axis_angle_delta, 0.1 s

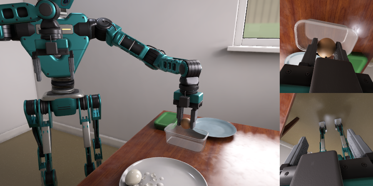R 410 10 283, 0 0 -100, 0 -100 0, 94. L 515 459 94, 0 0 -100, -77 -64 0, 41. Camera 1154 78 428, -92 28 -28, 30 96 0

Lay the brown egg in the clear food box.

right position: 0.0 0.0 0.0
left position: 0.0 0.0 -2.1; gripper: 3.9
